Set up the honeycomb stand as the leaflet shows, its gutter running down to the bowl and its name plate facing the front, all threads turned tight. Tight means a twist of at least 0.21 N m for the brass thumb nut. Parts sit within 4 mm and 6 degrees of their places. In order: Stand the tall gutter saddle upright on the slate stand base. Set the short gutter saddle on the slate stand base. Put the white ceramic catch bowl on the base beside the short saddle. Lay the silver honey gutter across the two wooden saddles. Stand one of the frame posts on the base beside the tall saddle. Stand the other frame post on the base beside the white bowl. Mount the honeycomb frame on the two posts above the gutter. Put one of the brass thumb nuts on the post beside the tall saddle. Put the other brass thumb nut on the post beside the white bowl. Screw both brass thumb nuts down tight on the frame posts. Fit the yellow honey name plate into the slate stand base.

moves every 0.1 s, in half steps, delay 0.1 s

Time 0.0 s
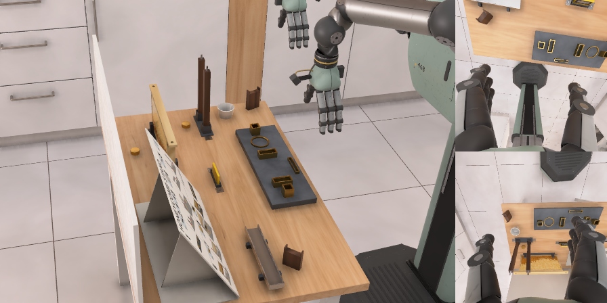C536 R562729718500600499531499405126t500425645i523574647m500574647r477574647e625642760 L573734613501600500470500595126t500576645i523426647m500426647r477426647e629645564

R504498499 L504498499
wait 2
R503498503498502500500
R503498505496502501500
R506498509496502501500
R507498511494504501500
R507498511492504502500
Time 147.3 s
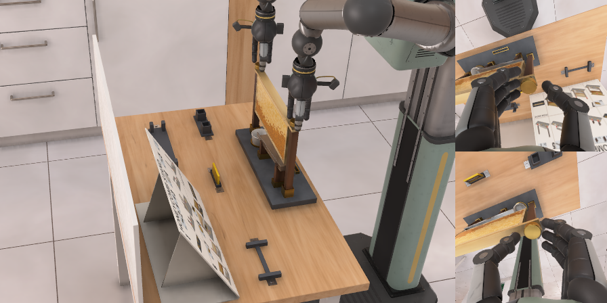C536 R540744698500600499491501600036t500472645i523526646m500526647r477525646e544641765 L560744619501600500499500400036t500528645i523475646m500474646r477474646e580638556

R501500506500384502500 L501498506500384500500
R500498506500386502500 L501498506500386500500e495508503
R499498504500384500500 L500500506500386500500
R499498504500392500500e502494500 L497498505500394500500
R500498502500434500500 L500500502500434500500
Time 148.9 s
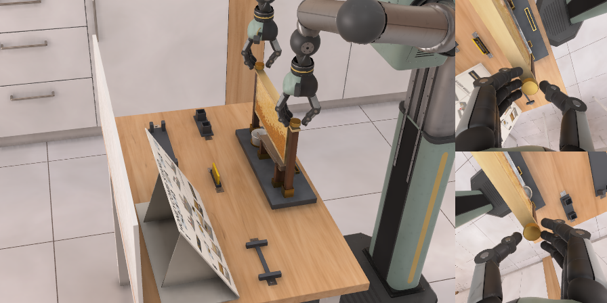C536 R539745700500600499402500519030t500476644i523524647m500523647r477523646e545640766 L559745622501600500596499471028t500523645i523479646m500477646r477478646e578642557

Rm500499500r500497500 Lt500494498i500501499m500502499r500501499
Rt500507497i500498499m500496498r500498499 Lt500487494i500502498m500506497r500502498
Rt500515493i500496497m500490496r500495497 Lt500481491i500505497m500511495r500505497
R502500500500508500500t500520490i500492496m500484494r500491496 L502498500500508500500m500513495r500507497
R503500497500550500500r500493497 L503498497500548502500t500482492i500508498m500518494r500510497
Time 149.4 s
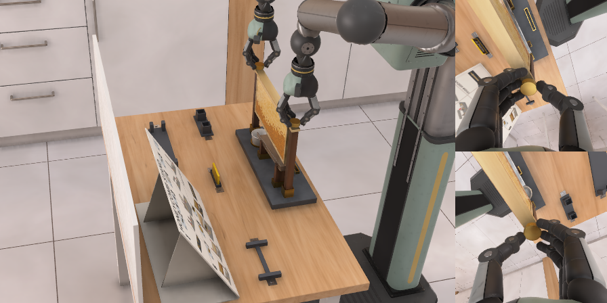C536 R539745700500600499402500520022t500482643i523517646m500522647r477514645e545640767 L559745622501600500595499470022t500517643i523487644m500477647r477483645e578643557

R507498494500592500500t500519492i500488497m500480494r500493498e496502493 L505498497500592502500t500485494i500504499m500517495r500509498e504488501
R509498494500612500500t500519492i500488496e496500491 L507498494500612500500t500488495i500501500m500516495r500507498
R506498492500614500500 L505498495500614500500t500485494m500517495r500508498
R504498493500614500500m500480493 L502498493500614500500t500483492i500501500m500518494r500509497
R502498493500616500500e494506493 L502498493500616500500t500480491i500503499m500519494r500511496e505486503
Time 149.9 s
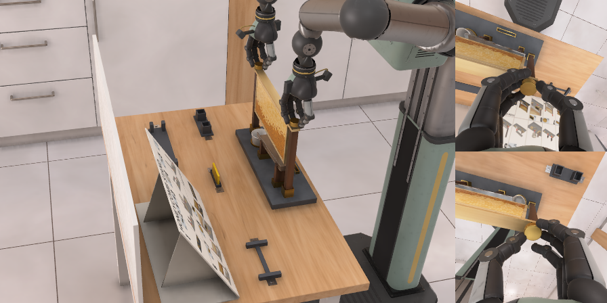C536 R540745699500600499454500589021t500484643i523517646m500522647r477506642e544641766 L560745620500600501537500407022t500517644i523491643m500477647r477484646e579640557

R500498494500618500500 L500498494500616500500
R499498494500616500500 L500498494500616500500t500480491i500503499m500520493
R499498494500616500500e497504495 L499498494500616500500m500521493e503486505
R499498496500616500500 L497498497500614502500
R498498499500616500500 L497498497500616502500
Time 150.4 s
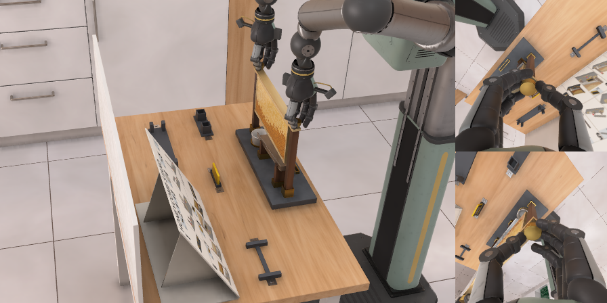C536 R540745697500600500560500580021t500483643i523517646m500522647r477506642e543643765 L559745619501600501433501426021t500516643i523494642m500477647r477484646e580637557

R496498499500614500500e498504499 L498498499499614502500e499486511
R496498501500616500500 L496498499498614500500
R496498501500616502500 L496498501500614500500e499486513
R497498503500616502500 L499498502500616500500
R499498502500616500500e499506504 L499498502500616502500
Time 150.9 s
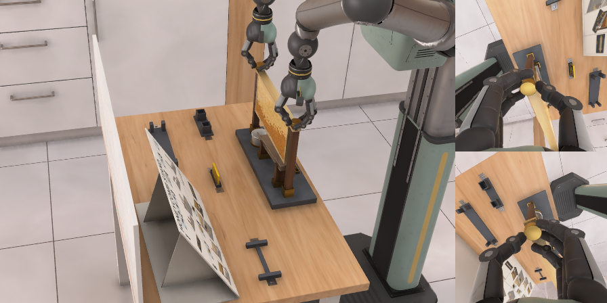C536 R538745697499600500599501483021t500484643i523517646m500522647r477506642e543644765 L557745619501600500403501525021t500516643i523495642m500477647r477484646e580633560

R499498504500616500500 L499498504500616502500
R500498506500616500500e501506506 L499498504500616500500e498484517
R501498506500616500500 L501498506500614500500
R501498506500614500500 L503498505500614502500e500484516
R503498505500616500500 L505498505500616502500
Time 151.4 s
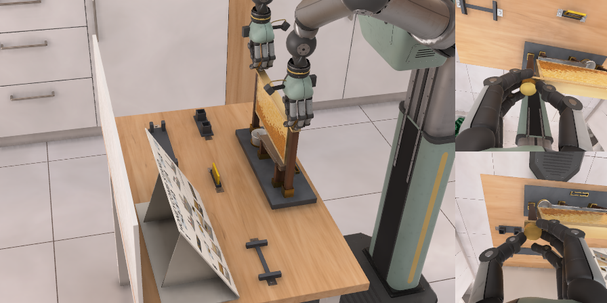C536 R537746699500600500530500405021t500484643i523517646m500522647r477506642e543647767 L557745621501600500478500597021t500516643i523495642m500477647r477484646e580629564

R505498505500616500500e501506506 L505498505500616500500
R509498504500616500500 L507498504500616500500
R509498502500618500500e500502500 L507498502502616500500e503482514
R508498500500616500500i500490496m500479492e500502498 L509498502502616500500
R508498500500606500500e500504500 L508498500500608500500
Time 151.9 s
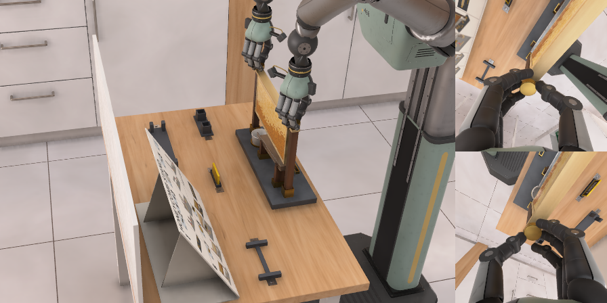C536 R538746700500600499428499430021t500484643i523517646m500522647r477506642e544648769 L558745622501600500577500564021t500516643i523495642m500477647r477484646e580624569

R508498498500568500500 L506496500500568500500
R504498499 Lm500522492
L502498500t500483493i500498501m500521493r500509497
Lt500488496i500496502m500518494r500507499
Lr500507498
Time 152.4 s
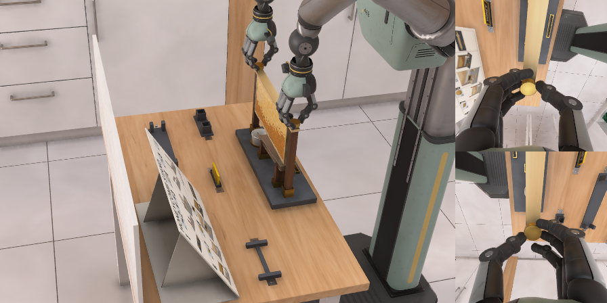C536 R538746700499600499407499464021t500484643i523517646m500522647r477506642e544649770 L558746622501600500596499528021t500516644i523494643m500477647r477484646e580622571

Lt500487495
Rt500509496i500495498m500489496 Lt500493498i500500499m500509498r500503499
Rt500499500i500499500m500499500 Lt500499500i500502499m500499500r500499500
Ri500501500m500501500r500501500 Lt500500499i500501499
Lt500500499m500499500r500499500
Rt500500499i500501500m500501500r500502500 Lt500500499i500499500
Rt500499500i500501500r500502500 Lt500501500i500498501m500499500r500498500
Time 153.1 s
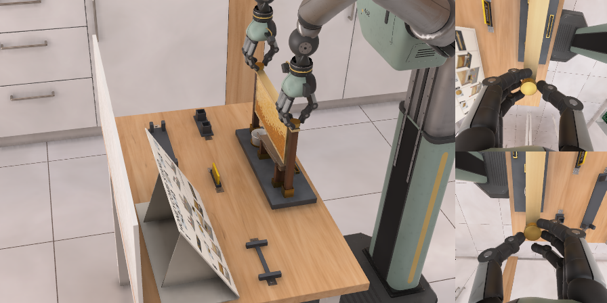C536 R538746700499600499407499464025t500481644i523519646m500524647r477507642e544649770 L558745622501600500596499529026t500519644i523492643m500475647r477482646e580622571

Rt500495500i500505500m500504500r500506501 Lt500505500i500494501m500495500r500494500
Rt500491501i500509500m500506499r500514503 Lt500509500i500486502m500493499r500490500
Rm500504499r500515503 Lt500509500i500486502m500496499r500493500
Rt500495501i500503501m500501500r500512503 Lt500505500i500489502m500499499
Rm500498500r500507502 Li500493501m500502500
Rm500497500r500504501 Li500496501m500503500
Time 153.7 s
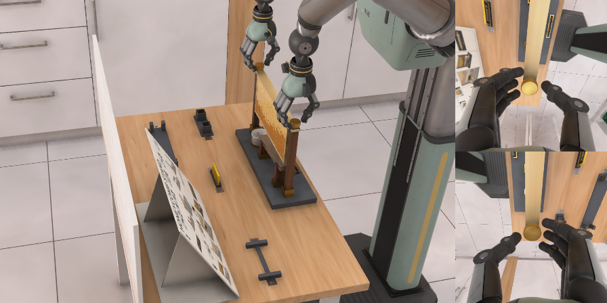C536 R538746700499600499407499464038t500473644i523527646m500529647r477521645e544649770 L558745622501600500596499528039t500527644i523478645m500470647r477474646e580622571

R501496498500474500500 L502496500500474502500m500503500
R499492496500428500500 L498492499500428500500
R499492496500396500500r500501500e499492494 L497492497500396500500m500502500
R499496496500386502500e498490492 L497496495500386500500m500501500
R499498494500384502500 L499500494500386500500
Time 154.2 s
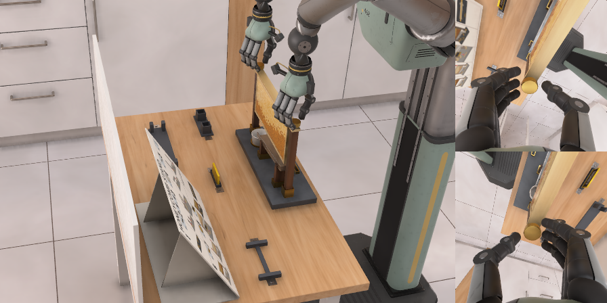C536 R538745700500600499433499426036t500473645i523526647m500526647r477525646e544648769 L558744622500600500573500569037t500527644i523474646m500473647r477474646e581624568

R499498494500386500500 L499500494500386500500e499516486
R499498494502384500500e495490489 L500498494500384500500
R500498494500384500500 L501498496500386500500
R502498493500384500500 L502500493500386500500
R504498493500386500500e495490489 L504500493500386500500e499514486
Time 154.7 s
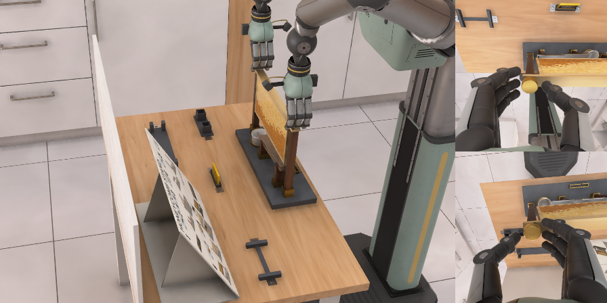C536 R537745698500600499536500407036t500473645i523526647m500526647r477526646e544646767 L557744620501600500472500596036t500527644i523474646m500474646r477474646e581628564

R507498494500384502500 L506498492500384500500
R507498494500384502500 L507498494500384500500
R507498496500386500500e498492492 L507500496500386500500e499516490
R508498498500384500500e500488492 L508500498500386500500e499512494
R508498500500384500500e500492494 L510498498500386498500e498514492
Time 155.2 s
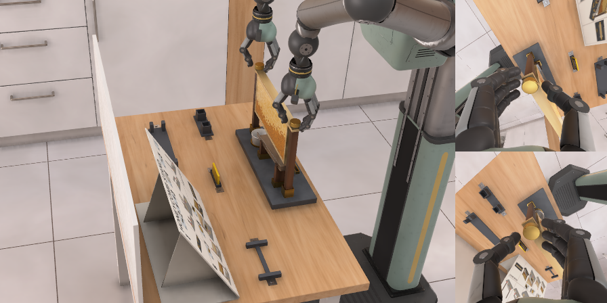C536 R538745697499600500599500489036t500473645i523526647m500526647r477526646e543644765 L557744619500600501402500519036t500527644i523474646m500474646r477474646e581632560

R508498500500386500500e499496496 L510498499500386498500e498514492
R508498500500384500500e501496498 L508498500500384500500e499514494
R509500502500382500500e501494498 L509500502500384500500e497516495
R507500504500384500500e502494500 L507500504500384500500e495514495
R505498503500384500500 L507498504500384500500
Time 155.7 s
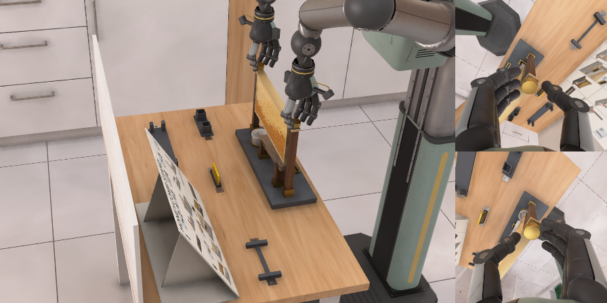C536 R540745697500600500554500584036t500473645i523526647m500526647r477526646e543642765 L559744619500600501438501422036t500527644i523474646m500474646r477474646e581636557

R505498505500384500500 L505498505500386500500
R505498505500384500500e505496503 L503498505500384500500e494512501
R501498506500384500500 L504500507500384500500
R501498506500384500500e503496503 L502500508500386500500
R499498504500386500500 L499500504500386500500
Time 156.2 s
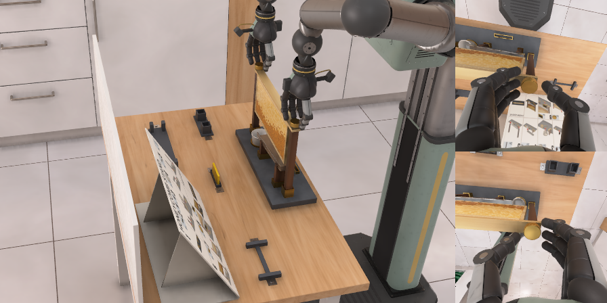C536 R540745699500600500449500586036t500473645i523526647m500526647r477526646e544641766 L560744620500600500541500409036t500527644i523474646m500474646r477474646e579639557

R499498504500384500500e502492501 L499498504500384500500e494510500
R499500502500410500500 L500498502500412500500
R502498500500458500500 L500498502500458500500
hold
R502498500
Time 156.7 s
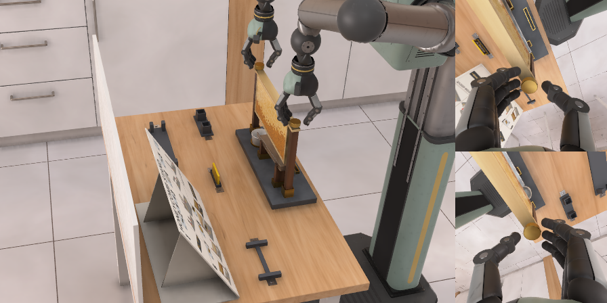C536 R539745700500600500402500519036t500473645i523526647m500526647r477526646e545640766 L559744622501600500595499470036t500527644i523474646m500474646r477474646e578642557

hold
R502500500t500503500i500497500m500497500r500497500 L502502500t500498500i500503500m500503500r500503500
R502504501498500500500t500505499i500497499m500497499r500498500 L501506498i500501500m500502500r500501500
R502506501t500501500i500498500m500499500r500499500 L501506498502500501500t500491498i500504499m500505499r500504499
Rt500503500i500496500m500496500r500497500 Lt500499500i500502500m500502500r500502500
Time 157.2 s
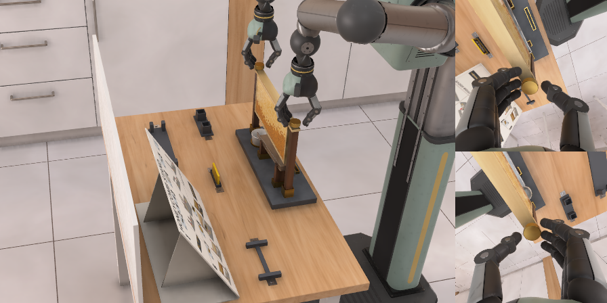C536 R539745700500600499402500519032t500475645i523524647m500524647r477524646e545640767 L559745621501600500595499470033t500526644i523476646m500475646r477475646e578642557

Rt500505500i500493500m500493500r500494500 L504500499500500500500t500497500i500505500m500505500r500505500
Rt500509500i500490500m500490500r500491500 Lt500495502i500507501m500507501r500507501
Rt500506500i500495500m500501500r500494500 Lt500491501i500509500m500499500r500510500
Rt500499500i500495500r500496500 Lt500496499i500501500m500502499r500501500
Rt500501500i500499500m500497499 Lt500489495i500502498m500508497r500502498
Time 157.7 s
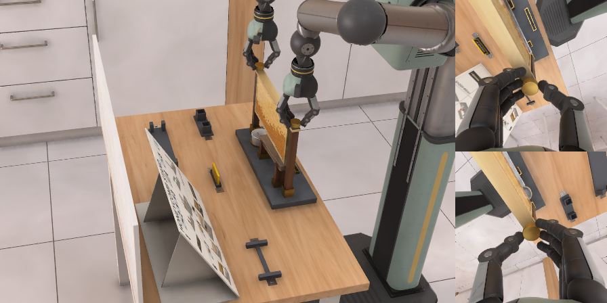C536 R539746700500600499402500519025t500480645i523516647m500522647r477516646e545641767 L559745621500600501596500471025t500520645i523484647m500477647r477484647e578643557

Rt500510497i500494498m500489498r500496499 Lt500483491i500505497m500515495r500506497
Rt500519492i500490496m500487496r500493497 Li500506497r500506497
Rt500519492i500490496r500493497 Lt500481492i500508498m500519494r500510497
R503498497500526500500i500489496m500487496r500495498 L504496499500526500500t500482492m500520494
R505498497500572500500t500517493m500485496 L505496497500572500500t500488495i500501500m500517495r500506498e504488501
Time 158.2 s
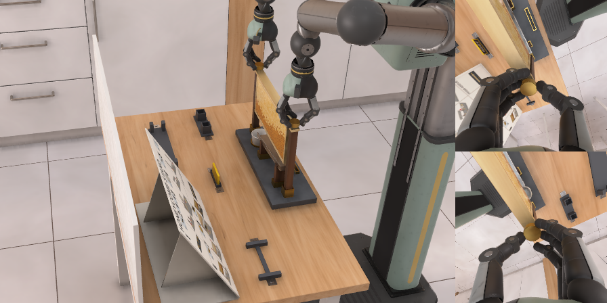C536 R539746700500600499402500522022t500482644i523515647m500522647r477509644e545641767 L559746621500600501595500468022t500517643i523491643m500477647r477484645e578643557

R507498494500604500500e496500493 L507498494500604502500
R507496494500614500500t500518492i500488495m500484495r500498499e496500491 L507498494500614502500t500486495m500518495r500506498
R504498493500616500500t500520491i500487495m500483494r500497499e494504493 L504498493498614500500t500484493i500501499m500519494r500508497
R502498493500616500500t500522490i500485495m500482494r500496499 L502498493498614500500t500481491i500503499m500520493r500509497
R501498496500616500500i500486494 L500498494500616500500t500480491m500521493
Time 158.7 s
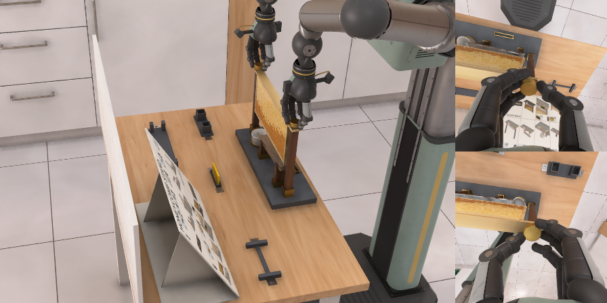C536 R540746699499600499466501594021t500482644i523515647m500521647r477506643e544642766 L560746620500600500525500403022t500517644i523491643m500477647r477485645e579640557

R501498496500614500500e495504495 L500498494500614500500i500503500r500510497e505486503
R499496494500616500500 L500498494500616502500t500480491i500502500m500522493
R497496497500616500500 L499498494499616502500
R497498497500614500500e498504499 L497498497498614500500e498486509
R498498499500616500500 L495498497498616500500
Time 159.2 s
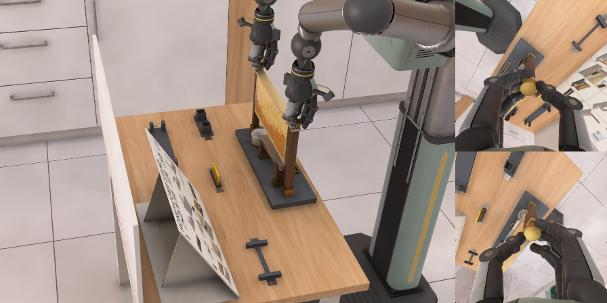C536 R539746697500600499568501574021t500483644i523515646m500522647r477504642e543644765 L559746619500600501425501433022t500516643i523495642m500477647r477485646e580637557

R498496500500616500500 L496498499500616502500e501484510
R499498502500616500500 L498498500500614502500
R497498503500616500500e499508504 L498498500500614502500
R497498503500616500500m500481493 L499498502500616502500
R499498504500614500500e500504502 L499498504499616502500e498484517
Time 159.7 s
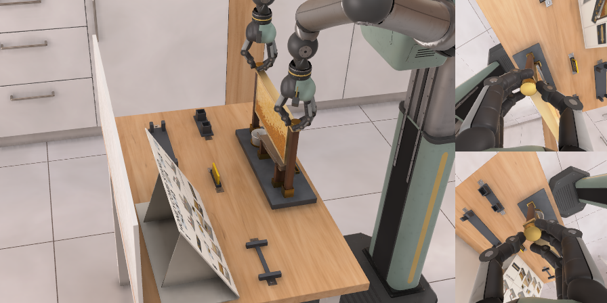C536 R538746697500600499599500483021t500483644i523515646m500522647r477504642e543645766 L557746619500600501403500526022t500516644i523495642m500477647r477485646e580633560

R501496504500614500500 L499498504499614502500
R501496506500616500500 L501498504500614502500e500482516
R501498506500616500500 L501498506500616502500
R503498503500614500500e501504504 L503498505500614500500
R505496505500614500500 L505498505500614500500
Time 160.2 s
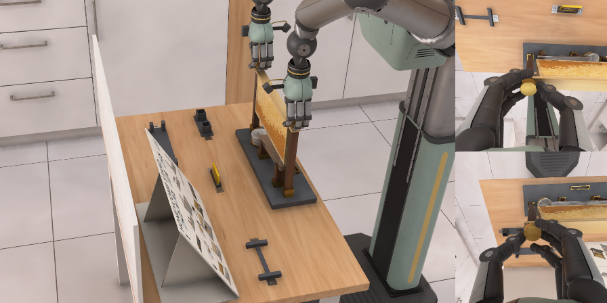C536 R537746699499600499520499402021t500483644i523515646m500522647r477504642e543648768 L557746621500600500489500599022t500516644i523495642m500477647r477485646e580628565

R507496502500616500500 L505498505502616501500e501484514
R507498502500616498500 L507498504502616501500
R509498502500616500500e500502500 L509496502500616502500
R508496500500616500500 L509496502500614500500t500481491m500523492
R508496498500588500500 L506498500500588500500
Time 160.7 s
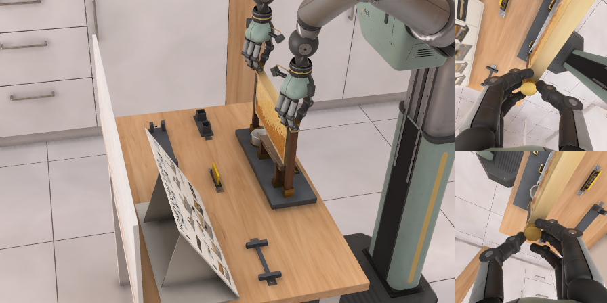C536 R538746700499600500422499438021t500483644i523515646m500522647r477504642e544649769 L558746622500600500584500555022t500516644i523495642m500477647r477485646e580624569

R506498499500542500500 L504498499500544500500
R504498499500510500500 Lt500483492i500499500m500522492r500509496
Lt500488495i500496501m500519493r500506497
Lr500506498
Rt500511496i500493498m500490497 Lt500493498i500499500m500510497r500503499
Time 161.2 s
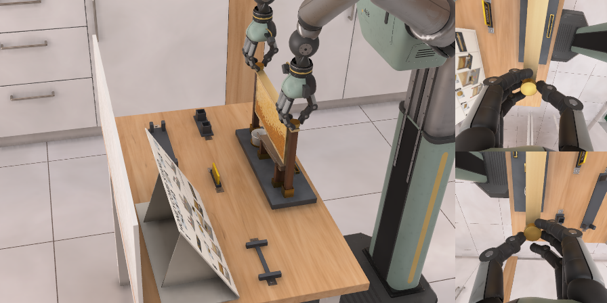C536 R538746700499600499407499464021t500483644i523515646m500522647r477504642e544650770 L558746622500600500596500527022t500517644i523494643m500478647r477485646e580623570

Rt500500501i500499500m500499500 Lt500499499i500502499m500500501r500500501
Rt500499500i500501500m500501500r500501500 Lt500500499m500499500r500499500
Li500501500m500499500
Rt500500499i500500499r500502500 L502498500t500500499i500499500m500499499r500499499
Rt500499499i500501499m500501499r500502500 Lm500499500r500499500
Rt500495500i500505500m500504500r500506501 Lt500504500i500494501m500495500r500494500
Rt500491500i500510500m500508499r500516503 Lt500509501i500486503m500495500r500490501
Rt500491501m500505500r500517504 Lt500510501i500485503m500497499
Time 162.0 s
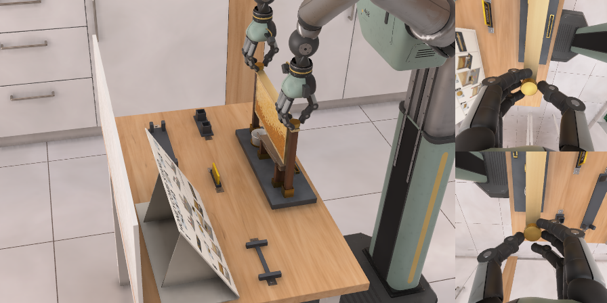C536 R538746700499600499407499464028t500479644i523518646m500525647r477506642e544650770 L558746622500600500596500527028t500520644i523492643m500474647r477482646e580623570

Rt500495501i500505500m500501500r500514503 Lt500506501i500487502m500500499r500495500
Rm500498500r500508502 Lt500502501i500492502m500502500
Rm500497500 Lm500502500
R501496498500474500500r500502500 L502496500500474500500e500500500
R500492498500428500500m500498500 L498494499500426500500
